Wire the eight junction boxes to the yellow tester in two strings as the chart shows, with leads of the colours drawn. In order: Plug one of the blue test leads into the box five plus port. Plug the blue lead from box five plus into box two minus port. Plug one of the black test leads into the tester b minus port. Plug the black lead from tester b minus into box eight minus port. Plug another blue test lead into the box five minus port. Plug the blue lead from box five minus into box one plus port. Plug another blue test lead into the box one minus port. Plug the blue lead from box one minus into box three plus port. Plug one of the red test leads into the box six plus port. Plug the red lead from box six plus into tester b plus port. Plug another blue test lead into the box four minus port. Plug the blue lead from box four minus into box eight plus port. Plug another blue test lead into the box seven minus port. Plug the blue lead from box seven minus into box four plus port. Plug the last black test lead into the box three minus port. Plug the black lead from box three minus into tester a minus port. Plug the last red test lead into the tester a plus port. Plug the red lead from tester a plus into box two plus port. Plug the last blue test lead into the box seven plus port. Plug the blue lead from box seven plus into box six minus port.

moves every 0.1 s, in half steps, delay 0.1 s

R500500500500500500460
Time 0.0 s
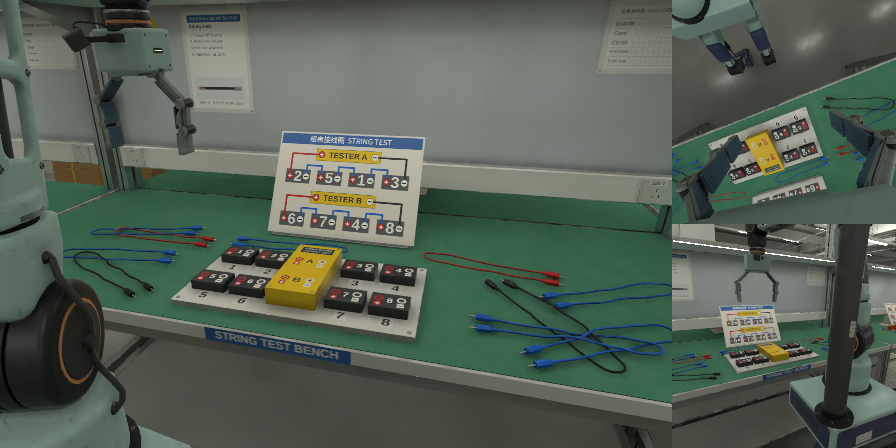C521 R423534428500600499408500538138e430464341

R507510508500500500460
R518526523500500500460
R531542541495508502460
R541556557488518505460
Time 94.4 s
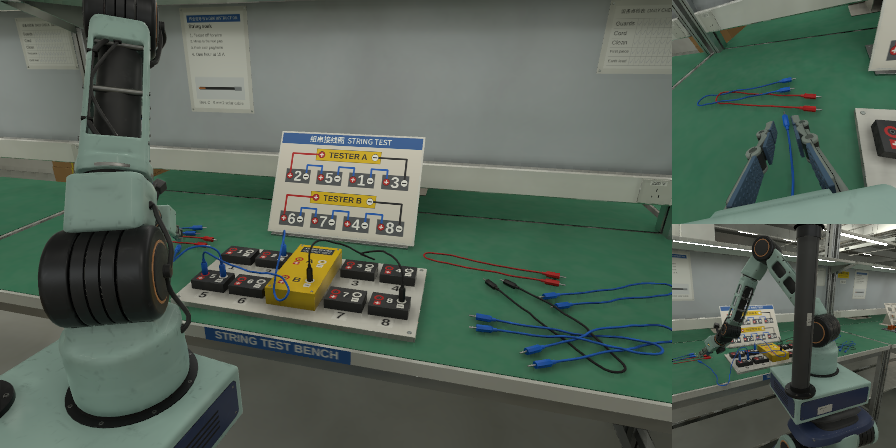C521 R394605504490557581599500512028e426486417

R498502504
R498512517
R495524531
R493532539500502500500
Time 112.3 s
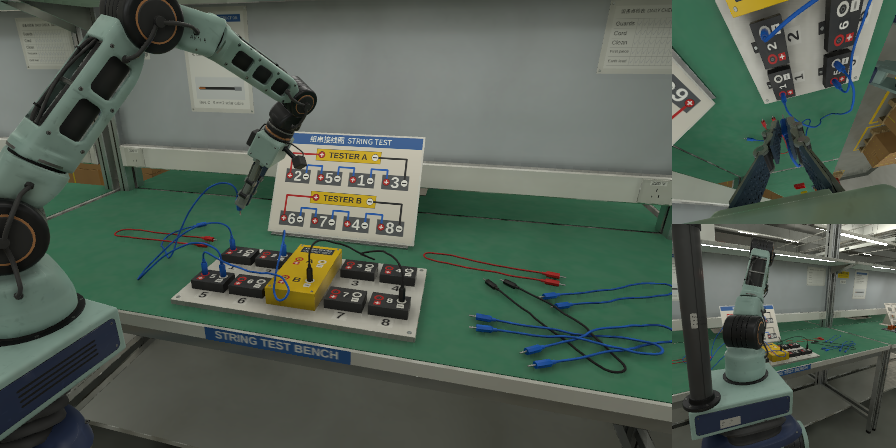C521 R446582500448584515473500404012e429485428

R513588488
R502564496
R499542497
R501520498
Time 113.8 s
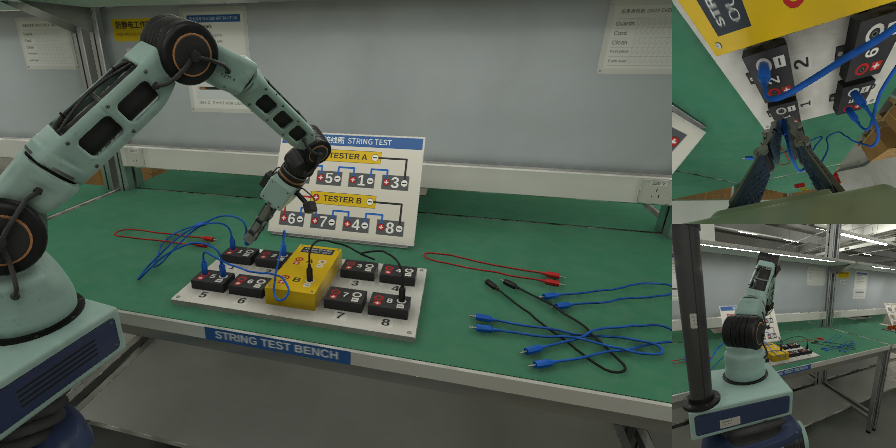C521 R448602499444581516473500404012e440496431

R500510500
R500510500
R500512500
hold
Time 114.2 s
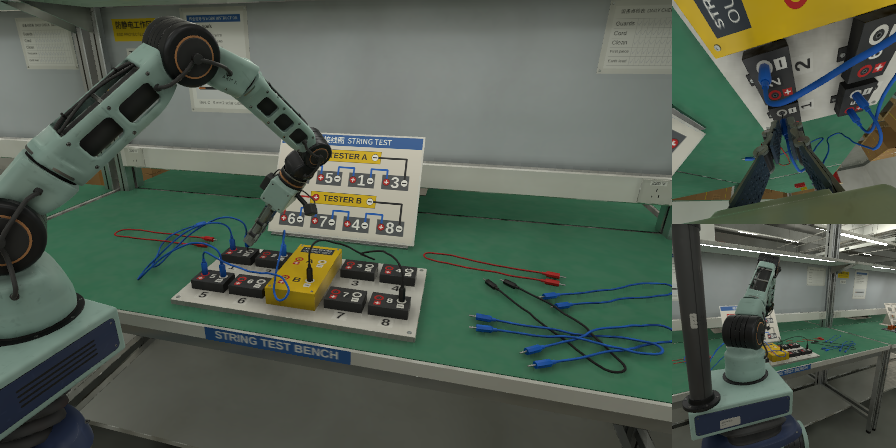C521 R448603498444581516473500404012e441496431

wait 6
R500504500
R500496500
R503494499
R505496498
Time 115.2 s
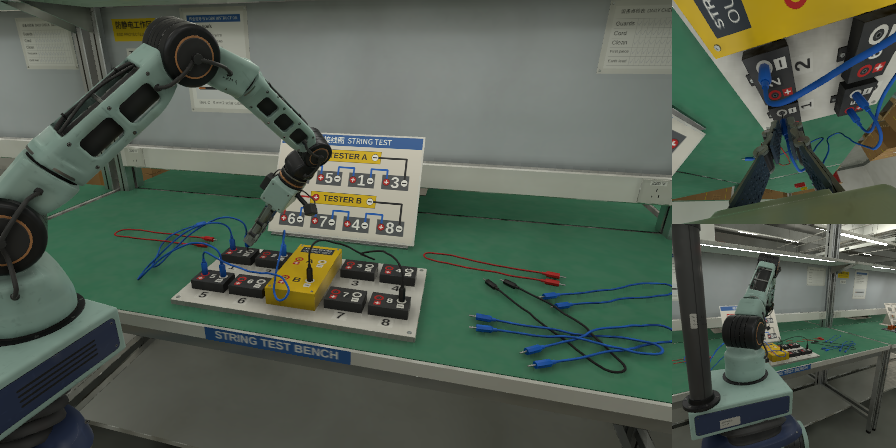C521 R448603499444581516473500404012e441496431

R504502500
R502506501
R500508500
R500508500
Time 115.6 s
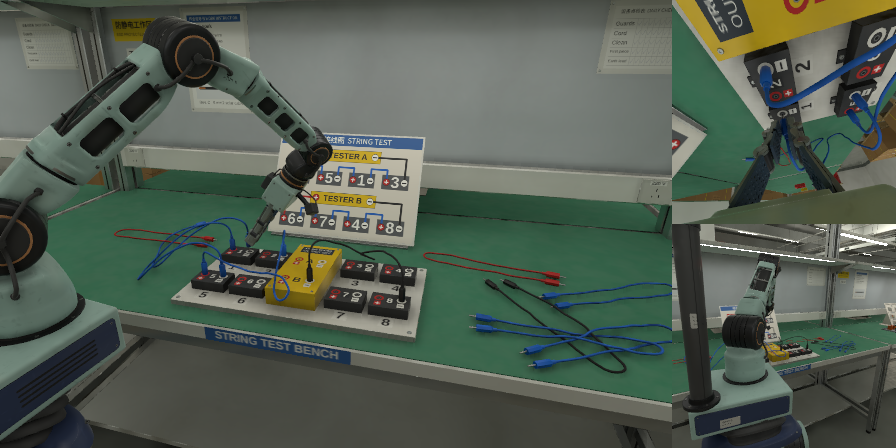C521 R449603498444582516473500404012e441496431

hold
hold
hold
hold
R500514500
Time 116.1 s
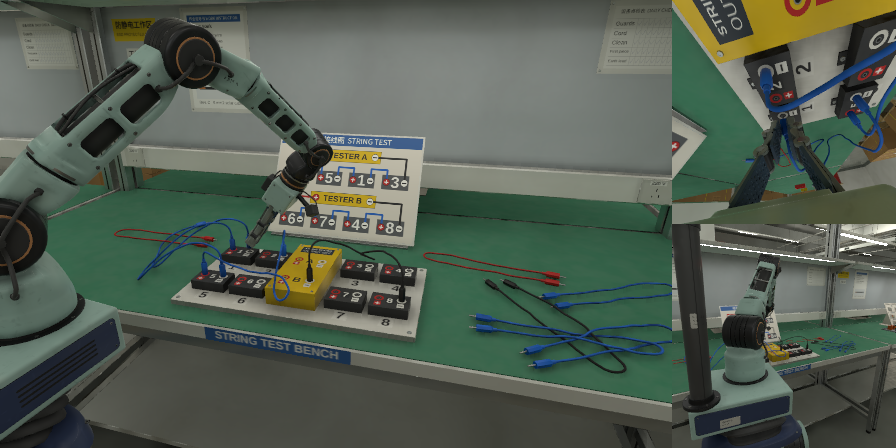C521 R449604498444582516473500404012e441497431

R500526500
R500530500
R500530500
R500526500
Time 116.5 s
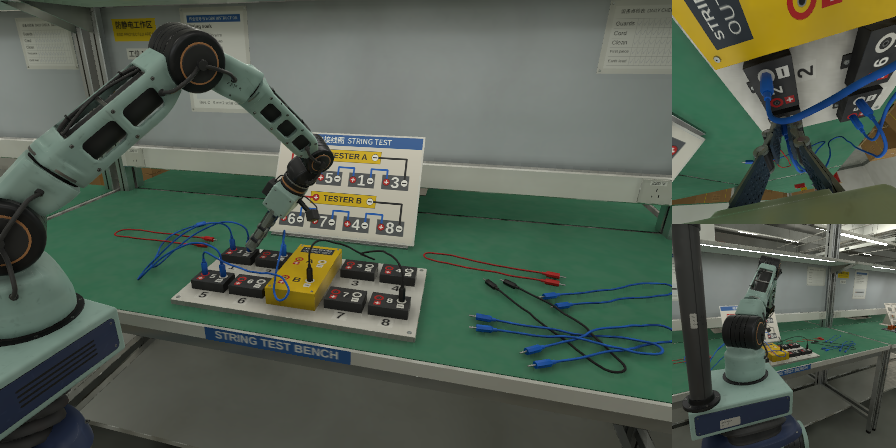C521 R449607498443581516473500404012e443499432

hold
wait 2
R500518500
R500508500
R500498500
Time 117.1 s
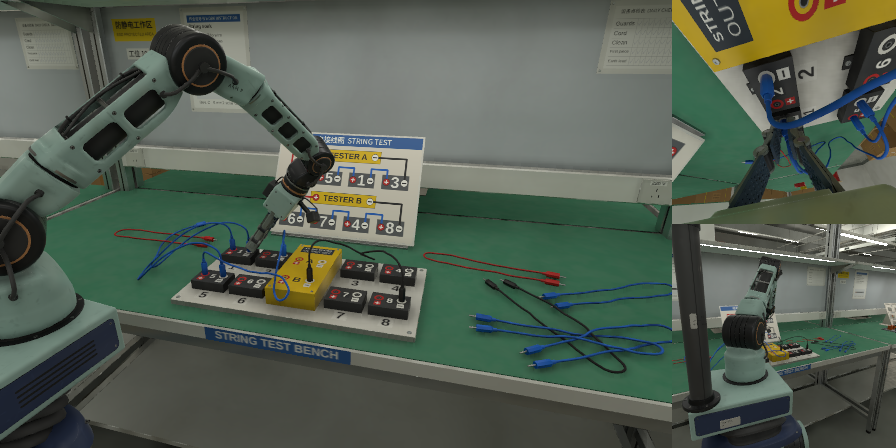C521 R449607498443580517473500404012e443499432

R500496500
hold
R500496500
hold
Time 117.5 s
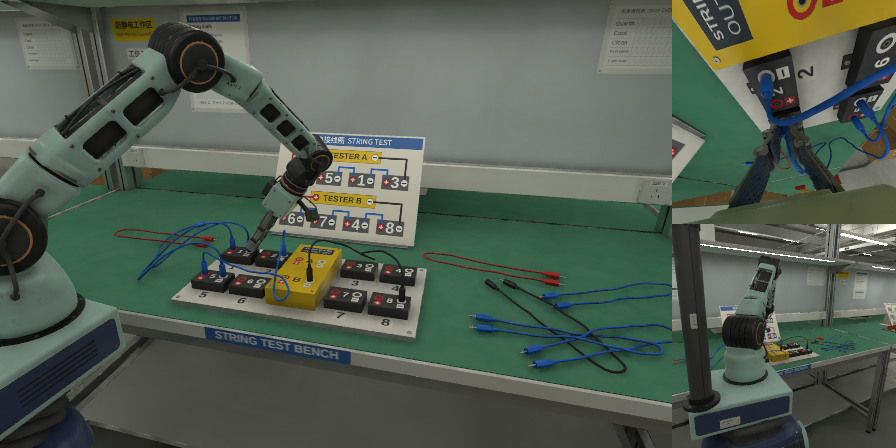C521 R449607498444582516472500404012e442498432

hold
R500496500500500500511
hold
hold
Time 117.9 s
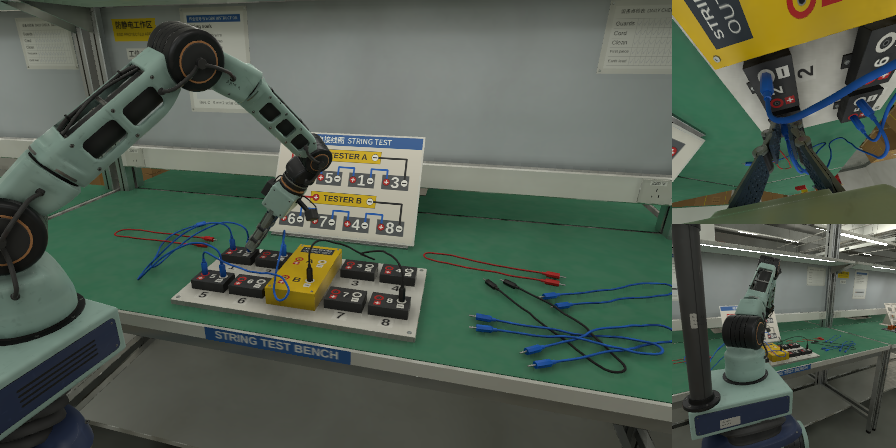C521 R449606498445582516472500404018e442498432

hold
R503496499499500502505
R513472496
R523442494
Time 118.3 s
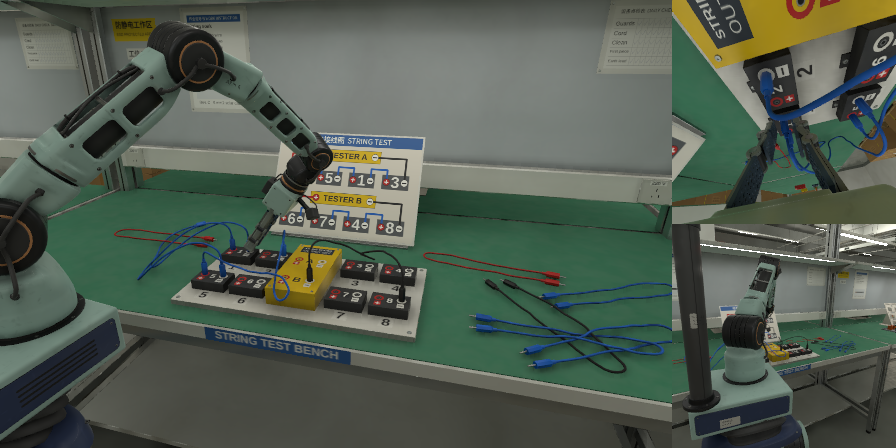C521 R450605498444581515473499404028e442498432

R525410495499498497500e474468489
R517392502498494490500
R488388519494484477500
R459402535491476464500
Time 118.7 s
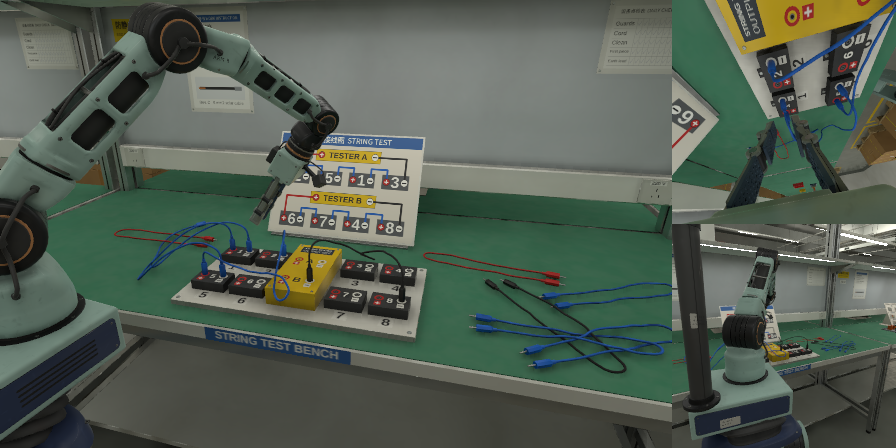C521 R454585498448585513475500403028e437491429

R430430558491468455500
R413464570494466450500
R404484574498466447500
R401490575502464447500
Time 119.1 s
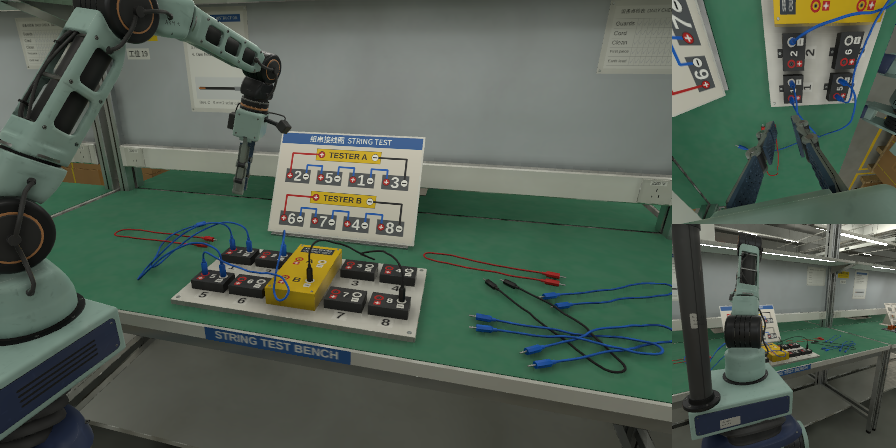C521 R438572511479598500499500400028e418481433

R402494573506464449500
R399496574509464446500
R396498575514464446500
R395498574517464448500
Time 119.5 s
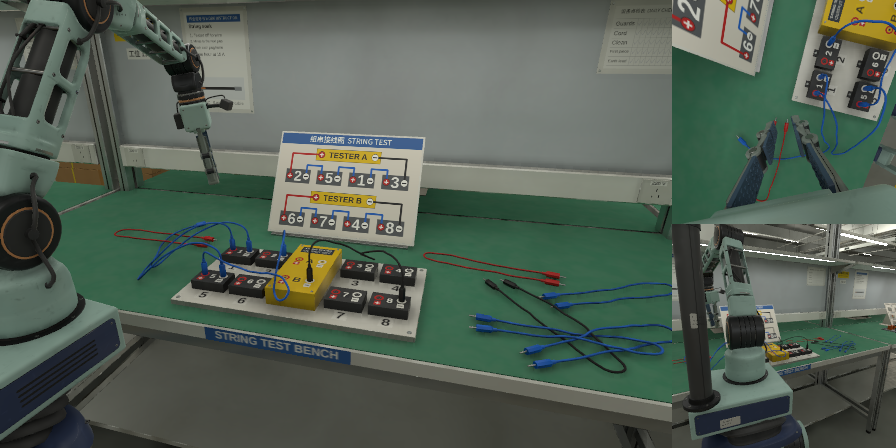C521 R416571526519598504526499403028e399477438

R399504570521464450500
R400516568526464450500
R407542563529464452500
R421568554529464456500
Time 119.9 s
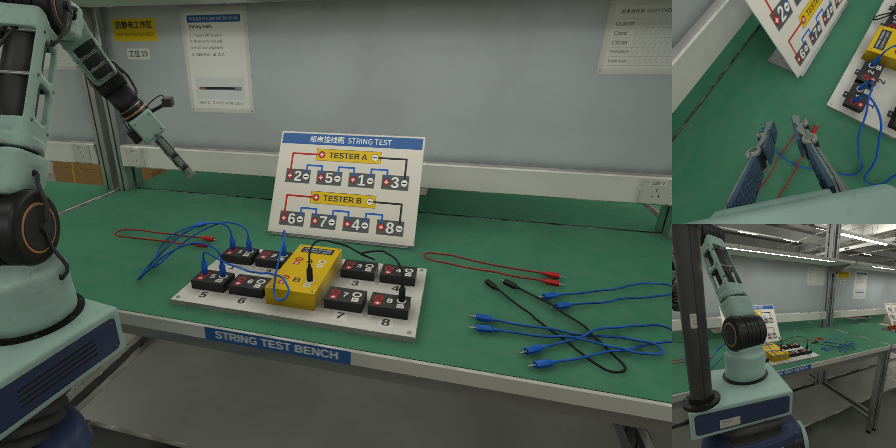C521 R395573542550582529550500414028e381478443

R442594535528468463500
R460610525524474470500
R479606519516482481500
R495590518508492493500
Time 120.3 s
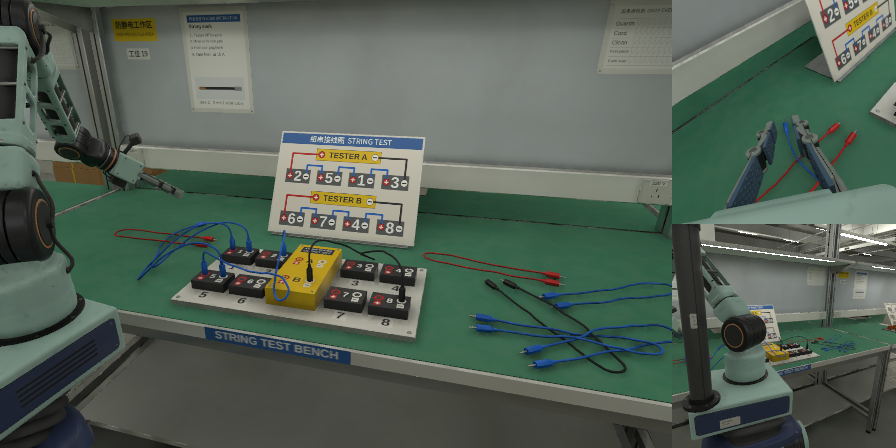C521 R382593549559560554568499427028e363487451

R511562514
R514538512
R512518506
R505508503
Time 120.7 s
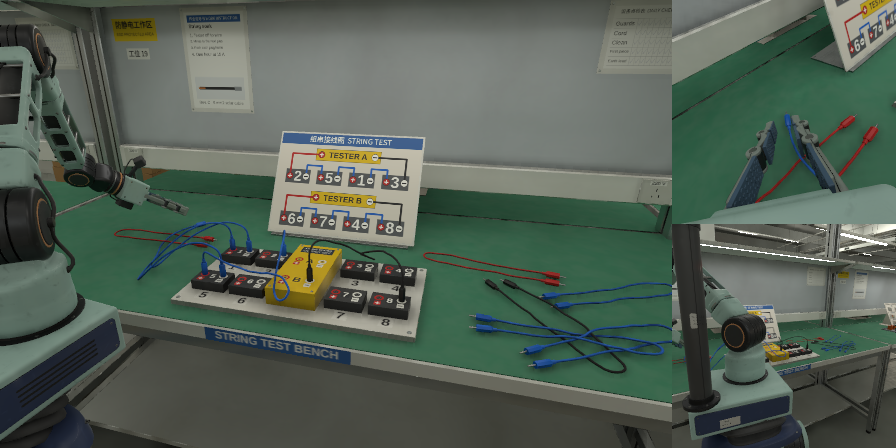C521 R384605552559557557569500428028e358496458

hold
hold
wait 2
R504502502
R512512511500502500500
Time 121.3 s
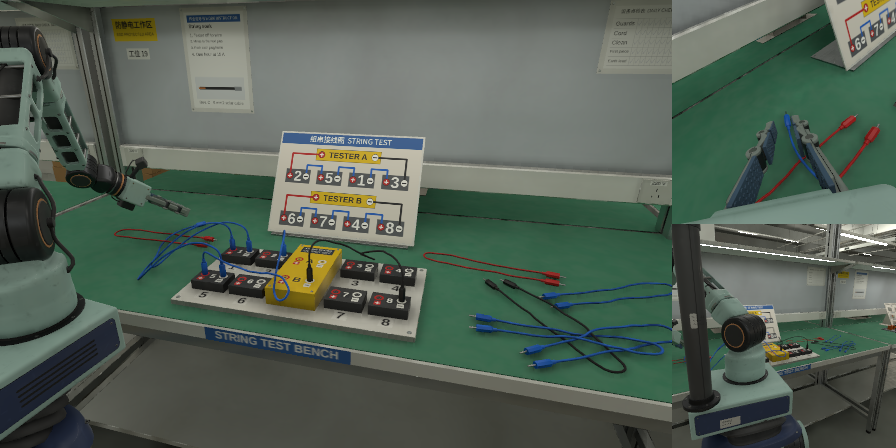C521 R384605553559557557569500428028e358497459

R523524521500504500500
R530532524500504500500
R528534524500504500500
R522534518
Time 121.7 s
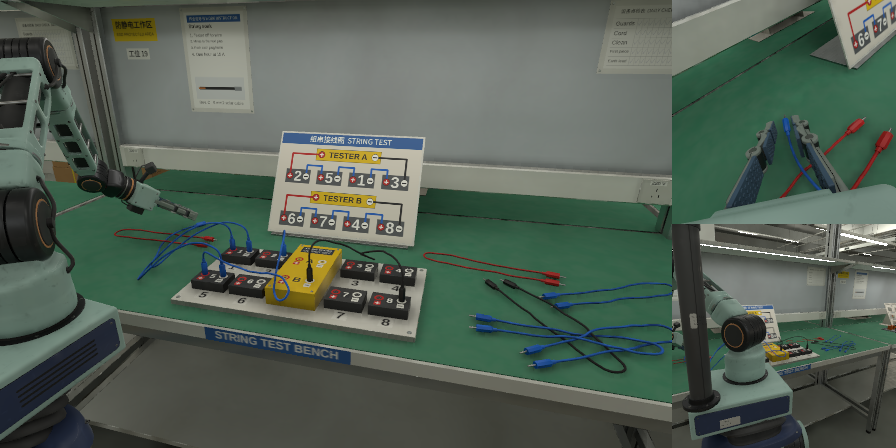C521 R389611557561557555567500426028e359502463

R514532512
R510526507
R506518505
R503510504
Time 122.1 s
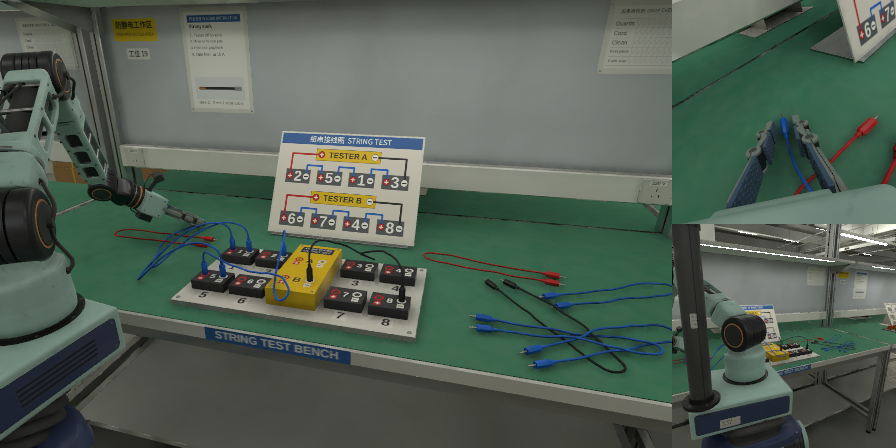C521 R392617559561557554567500425028e360508467

hold
R500502500
R500502500500500500472
hold
hold
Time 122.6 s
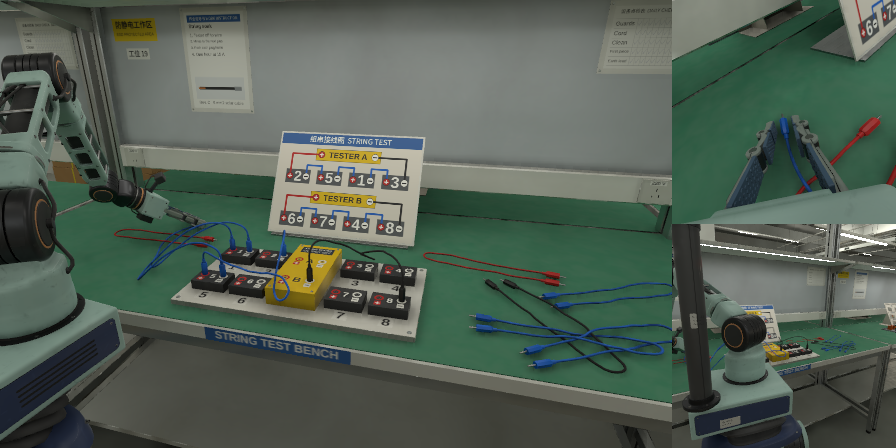C521 R392618560561557555567500425028e360508467

hold
hold
hold
hold
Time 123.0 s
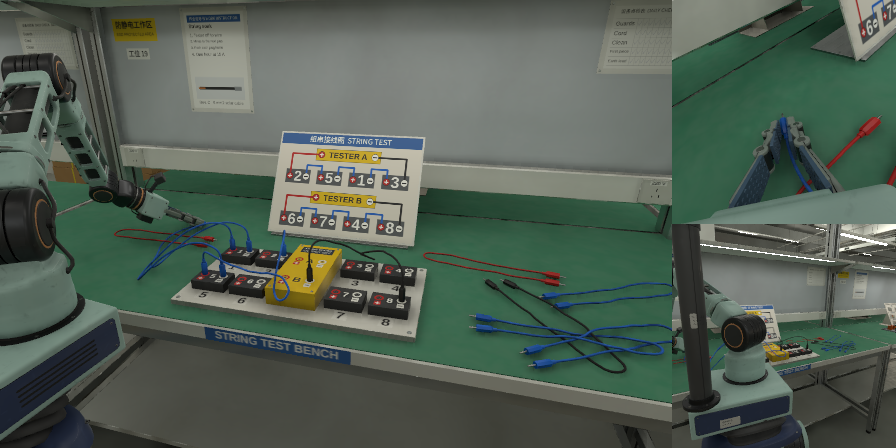C521 R392618560561557555567500426012e360509468

hold
R503470499
R506434496499502502500
R513398491495508506500
R525382486490514511500
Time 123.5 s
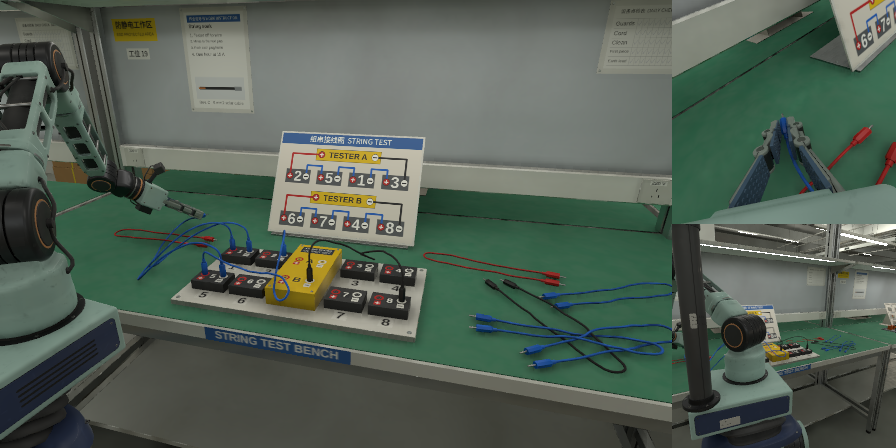C521 R393608559561558554566500425012e361504465

R535374484486524520500
R542372479482534527500
R558390467479538532500
R576408453479540536500
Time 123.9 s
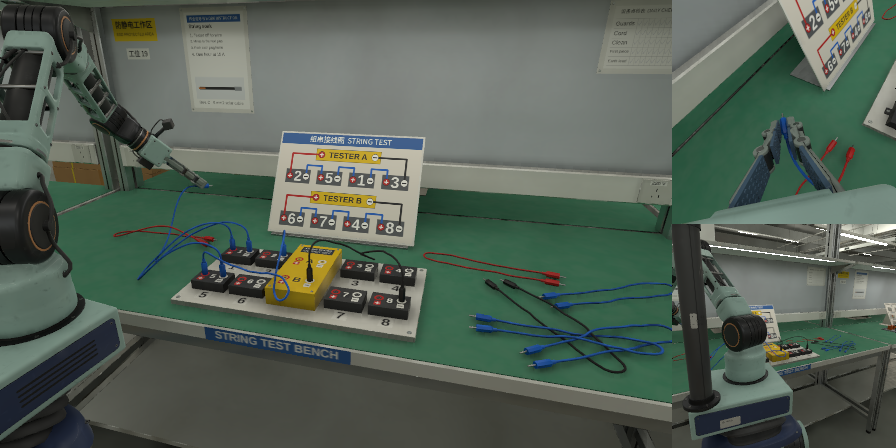C521 R401582555559573535550501413012e373489456

R595442441483540538500
R607470431486540540500
R613490428489540539500
R612498427492540538500
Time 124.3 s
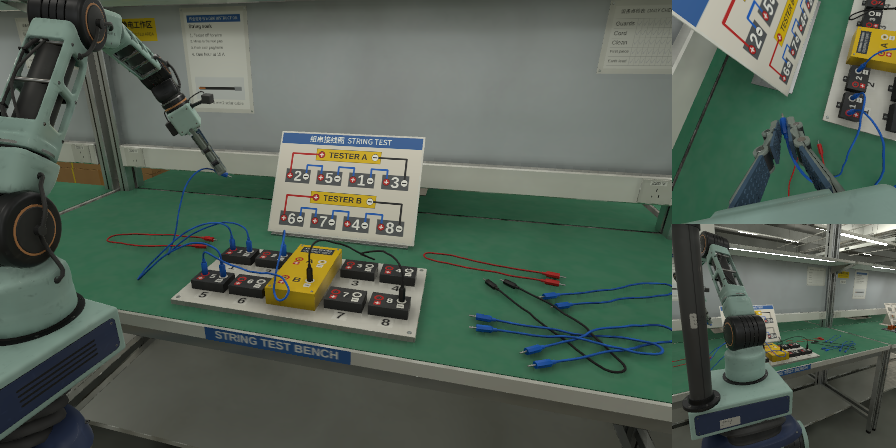C521 R422571542541590510523501403012e390484450

R615502424495540540500
R611502424500538540500
R608502425502538539500
R606504424503538538500
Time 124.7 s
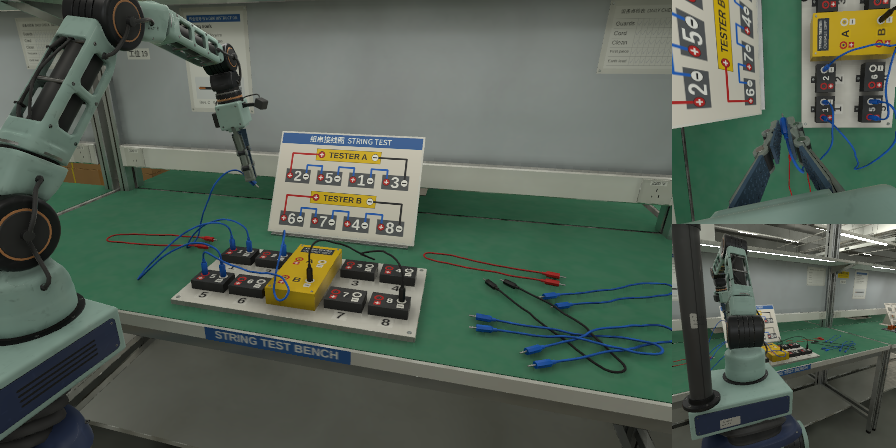C521 R446571526514599500493501400012e407484444

R609504423506538537500
R608504421509536539500
R605504421512536538500
R605506421516538535500
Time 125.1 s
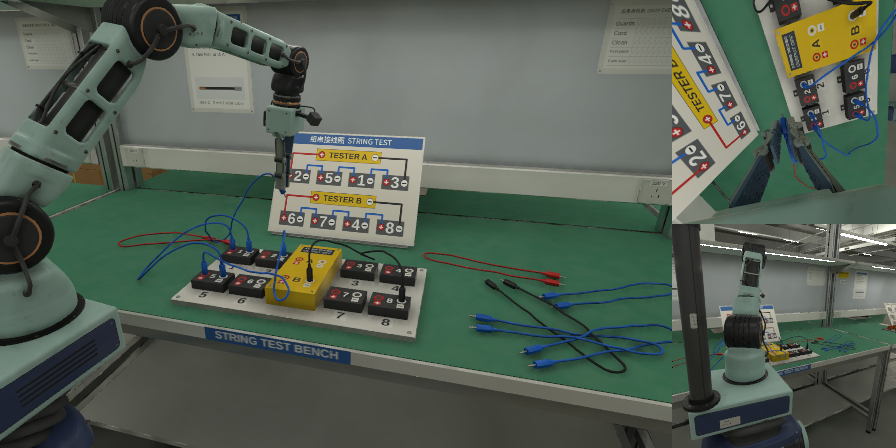C521 R469571509485599506465500406012e425487436

R603506422517538533500
R604506420519538532500
R603512422521534529500
R600524423520532526500
